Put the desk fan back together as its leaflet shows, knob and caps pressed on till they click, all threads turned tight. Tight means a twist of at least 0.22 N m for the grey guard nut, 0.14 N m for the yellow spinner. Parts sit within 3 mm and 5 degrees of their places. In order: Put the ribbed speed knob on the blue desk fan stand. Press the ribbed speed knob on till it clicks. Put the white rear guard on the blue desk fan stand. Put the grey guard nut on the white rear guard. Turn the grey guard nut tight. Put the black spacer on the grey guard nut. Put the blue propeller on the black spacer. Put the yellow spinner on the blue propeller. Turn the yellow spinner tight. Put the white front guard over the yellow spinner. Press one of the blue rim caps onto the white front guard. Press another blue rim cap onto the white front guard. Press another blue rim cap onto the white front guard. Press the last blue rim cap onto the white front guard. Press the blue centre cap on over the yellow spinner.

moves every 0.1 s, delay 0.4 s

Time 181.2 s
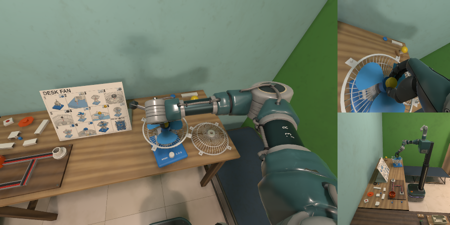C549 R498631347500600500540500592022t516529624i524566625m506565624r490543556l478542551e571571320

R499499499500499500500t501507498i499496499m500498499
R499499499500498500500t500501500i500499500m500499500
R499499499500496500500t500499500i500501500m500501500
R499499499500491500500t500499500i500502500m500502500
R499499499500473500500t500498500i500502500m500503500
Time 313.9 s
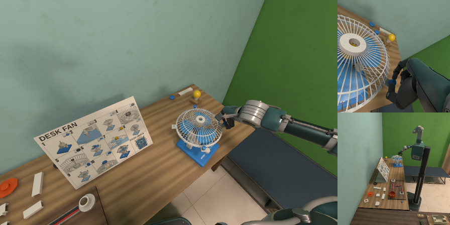C549 R571635350509600501496500600004t520533607i521559607m506545562r490543556l478541551e622566266

hold
Rt501513494i499489493
hold
hold
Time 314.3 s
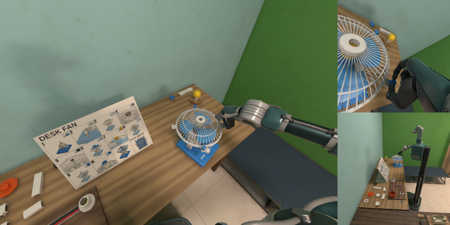C549 R571635350509600500496500600004t520533607i521559607m506545562r490543556l478541551e623566266

R497500498
R495500497
R496501498
R499503500
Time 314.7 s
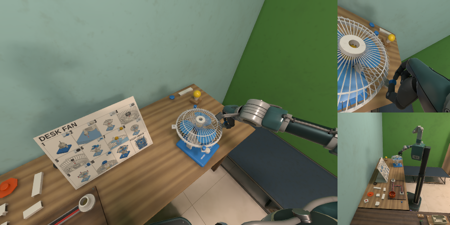C549 R571634350509600500496500600004t521533607i518559607m506545562r490543556l478541551e623566266

R500504500
R499504499
R499502499
R499501499
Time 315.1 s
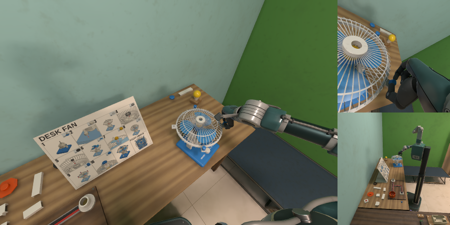C549 R570635350509600500496500600004t521533607i518559607m506545562r490543556l478541551e622567266

hold
hold
hold
R499501499t500516491i503486492
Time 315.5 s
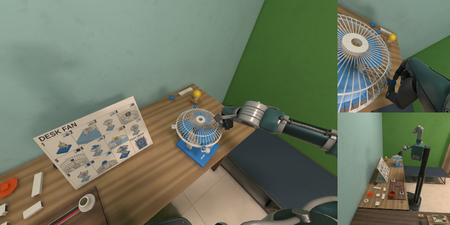C549 R570636350509600500496500600004t521533607i518559607m506545562r490543556l478541551e622567266

R499503499t500517490i503486491
R499505499t499518490i503485491
R499506498
R499508498
R499510499
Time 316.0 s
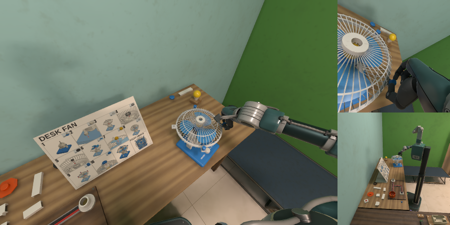C549 R570637350509600500496500600004t521533607i518559607m506545562r490543556l478541551e622568266

hold
hold
hold
hold
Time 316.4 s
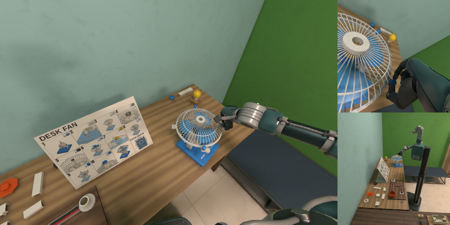C549 R570638351509600502496499600004t520533606i519559607m506545562r490543556l478541551e622568267

R500505498
R500502498
R499499499
R499496499
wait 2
R499498499t500514492i502488493
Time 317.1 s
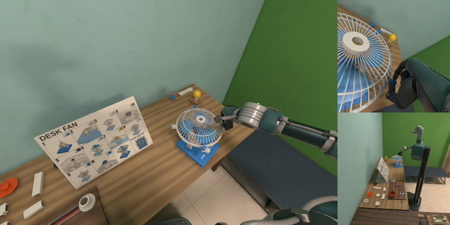C549 R570637350509600501496500600004t520533607i519559607m506545562r490543556l478541551e622568267

R499499499t500505498i500495498
Rt500499500i499500500
Ri497502500
Rt500498500i499503500
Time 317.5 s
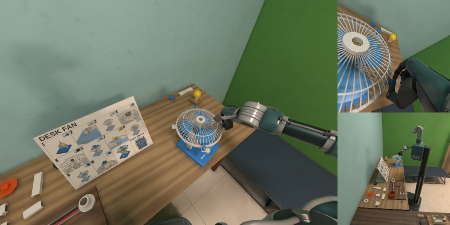C549 R570637350509600500496500600004t520534607i520559608m506545562r490543556l478541551e622567266

Rt500497501
R499500499t499495500i499505500m500500502r500499501l500499501
Rt498495499i499505500m500499506r500497503l500499504
Rt498498499m500498507r500498506l500499503
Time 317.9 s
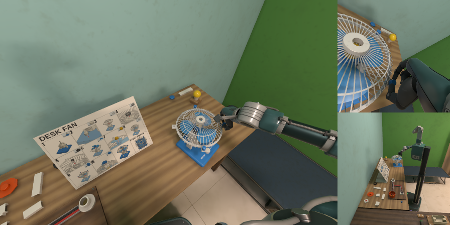C549 R570637350509600501496500600006t520532608i519561608m506545562r490543556l478541551e622568266

Rt499500499i499501500m500499507l501499506
Rm500500506r500500503
R499499498t499498500i499502500r500500502l501499504
R499494499t499497500i499503500r500500502
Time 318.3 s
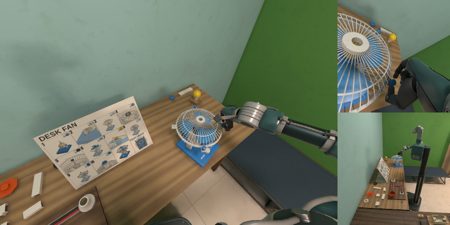C549 R570637350509600500496500600013t519527607i518566608m506544566r490540558l478540554e622568266

R499488499r500500502l500500501
R499481499r500500502
R499478498
R499475498
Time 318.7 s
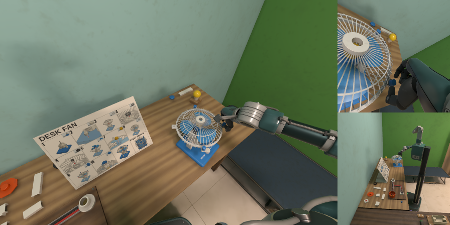C549 R570637350509600500496500600015t517526607i517568608m506543573r490540563l479539559e622567266

R499474499
R499482499
hold
hold
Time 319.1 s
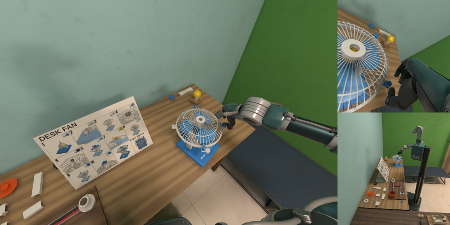C549 R570628350509600501496500600017t517524607i517569608m506543574r490540565l479539560e623564265

hold
hold
R492491506
R483482514501498500500
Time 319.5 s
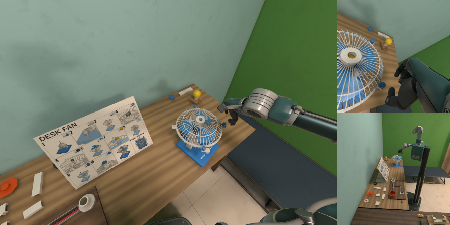C549 R570624350509600500496500600017t517524607i517569608m506543574r490540566l479539560e623562265

R471474519506494500500
R462472519512490500500e491516518
R453474513518486501500
R447478507521483502500
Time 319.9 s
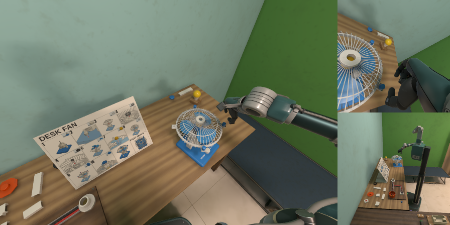C549 R567621353509600501495500600017t517524607i517569608m506543574r490540566l479539560e622566268

R444487498519481502500
R443494492516480502500
R442502487510479502500
R443507483505478500500
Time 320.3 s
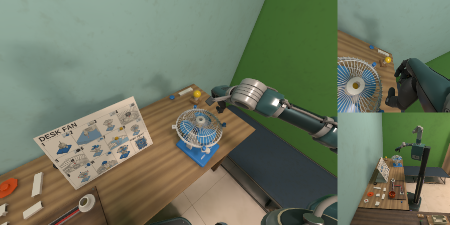C549 R547610360505596527475475593018t517524607i517569608m506543574r490540566l479539560e619573274

R446512479503477499500
R448517476503477499500
R451521474503477499500
R453523472504477498500e487516509
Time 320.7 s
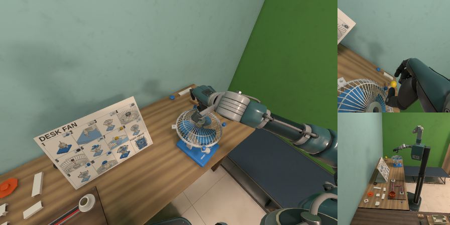C549 R526610356495592538452464580018t517524607i517569608m506543574r490540566l479539560e614583279

R455526471504478498500e487516508
R457529470504478498500e487516507
R460532469503479499500
R463534468502480500500
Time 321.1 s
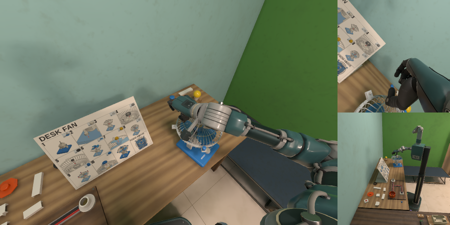C549 R506618346485591539428462559018t517524607i517569608m506543574r490540566l479539560e608591283

R465536468502482500500
R467536469503483499500
R471534471503486498500
R476532474503490498500
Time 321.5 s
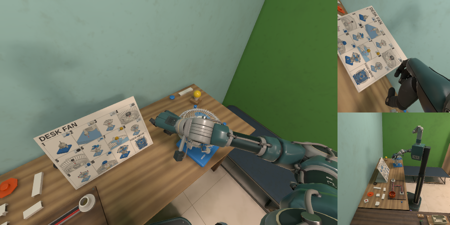C549 R489631334475589538414462533018t517524607i517569608m506543574r490540566l479539560e602598286

R483526479502493498500
R488518485501495499500
R494509492501498499500
hold
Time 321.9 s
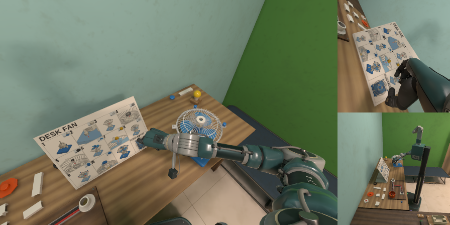C549 R476646322470588536408463513018t517524607i517569608m506543574r490540566l479539560e595607287

hold
hold
hold
B500501502
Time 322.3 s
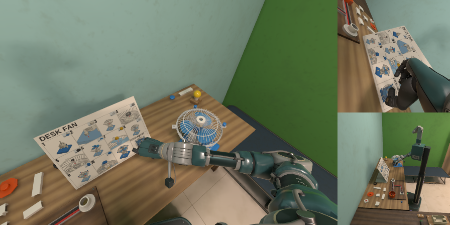C549 R474650319470588536407464510018t517524607i517569608m506543574r490540566l479539560e592610286

B500506509
B500514521
B500523533
B499530544
R497500499 B498536554
B498542563
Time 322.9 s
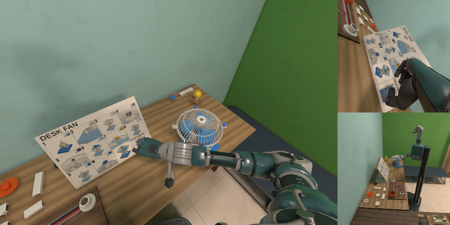C549 R474650319470588536407464510018t517524607i517569608m506543574r490540566l479539560e590610287

B498547570
B497551576
B496554581
B495556584
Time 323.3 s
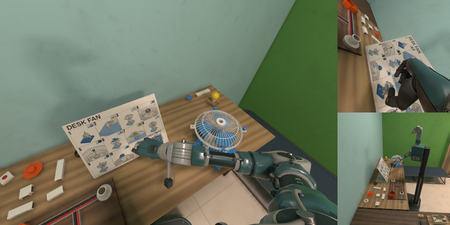C549 R474650319470588536407464510018t517524607i517569608m506543574r490540566l479539560e588610287

B495557585
B496557585
B496555583
B496553579
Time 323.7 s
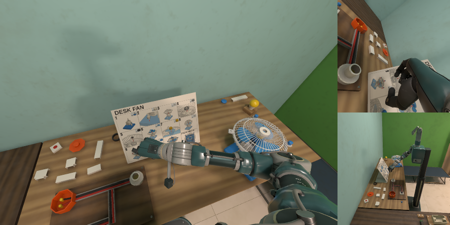C549 R474650319470588536407464510018t517524607i517569608m506543574r490540566l479539560e592610285

B496549574
B498545568
B498540560
B499534551
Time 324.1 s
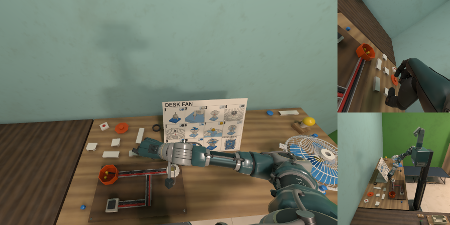C549 R475650319470588536407464510018t517524607i517569608m506543574r490540566l479539560e588610287

B499527541
B500520530
B500513519
hold
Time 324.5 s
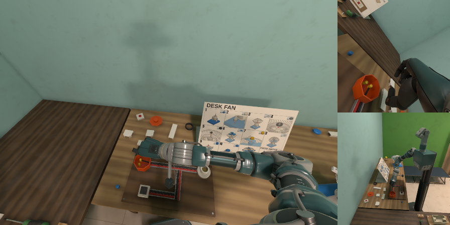C549 R475650319470588536407464510018t517524607i517569608m506543574r490540566l479539560e590610287

hold
hold
hold
hold
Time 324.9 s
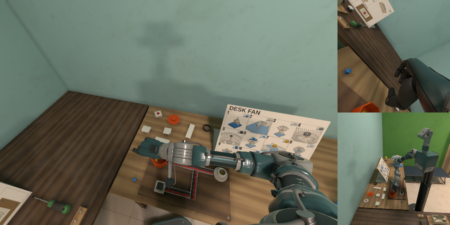C549 R475650320470588536407464510018t517524607i517569608m506543574r490540566l479539560e593610286

R497501498
R492508493
R486515486
R478518474497499502500
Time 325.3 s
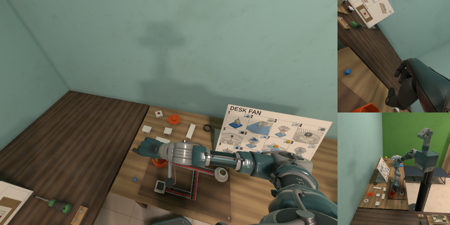C549 R474650320470588536407464510018t517524607i517569608m506543574r490540566l479539560e592610286

R473517466494498503500
R473518466490497498500
R477518472488495490500
R483514484491487485500
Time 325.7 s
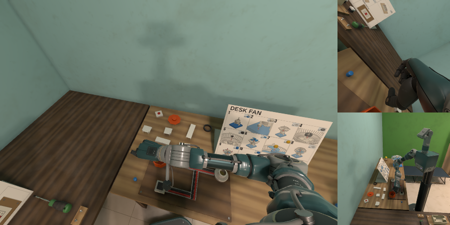C549 R471654316470588535407464510018t517524607i517569608m506543574r490540566l479539560e588616283

R489510492495478484500
R494507498497473486500
R496505499497471487500
R497505499497470488500e470463541
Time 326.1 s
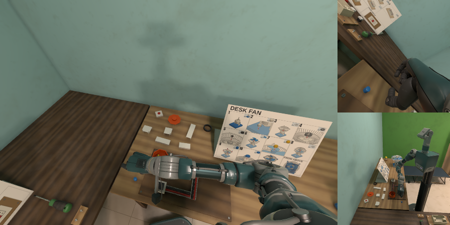C549 R460662303476595519404474506018t517524607i517569608m506543574r490540566l479539560e578619289

R496505499497469490500
R496506498497469491500
R496506499498468493500
R497507498498468494500
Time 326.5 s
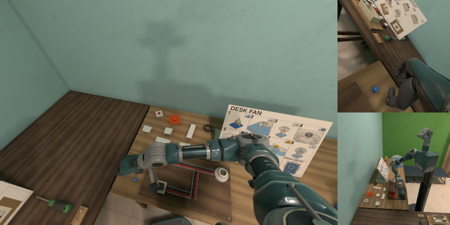C549 R459665301488599510404491473018t517524607i517569608m506543574r490540566l479539560e567603309

R496507498497469496500
R497507498498472497500
R497507498499475498500
R498506498500480499500
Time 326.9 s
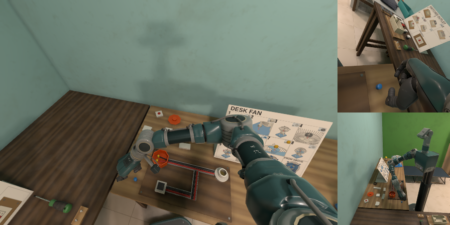C549 R459668301498600502428500430018t517524607i517569608m506543574r490540566l479539560e553598315

R498505499501486500500
R499503499501493500500
hold
R500500499
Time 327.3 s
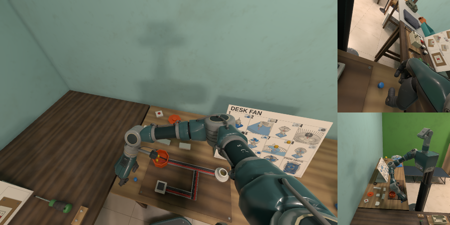C549 R458670300500600499455500411018t517524607i517569608m506543574r490540566l479539560e542599315

hold
hold
hold
hold
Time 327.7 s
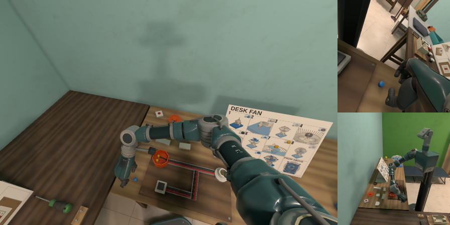C549 R458671300500600500463500407018t517524607i517569608m506543574r490540566l479539560e540600315

R499501499
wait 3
R506511497
R511522496
R511528496
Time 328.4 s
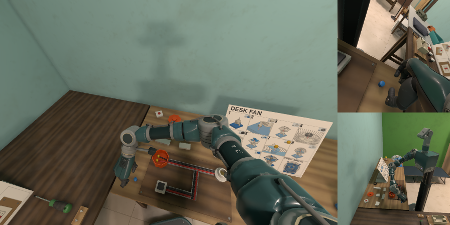C549 R458672300500600500463500407018t517524607i517569608m506543574r490540566l479539560e540600315

R504525498e497509494
R500520498
R499515499
R500508499
hold
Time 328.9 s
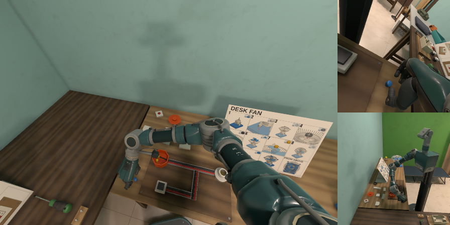C549 R461681299500600500463500407018t517524607i517569608m506543574r490540566l479539560e541604312

hold
R500502499t500505500i500496501
R500499499
R500496500t500501500i500500501
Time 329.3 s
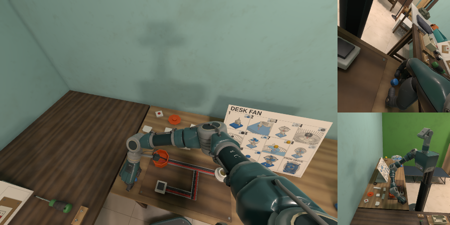C549 R461684300500600500463500407017t517524606i517569607m506543574r490540566l479539560e540605312

R500494500t500503499i500498499m500500499r500500499l500500499
Rt501506498i501494497m500500497r500500497l500500497
Rt501508497i502492496l501500497
Rt500498501i500501501m500500502r500500502l500500501
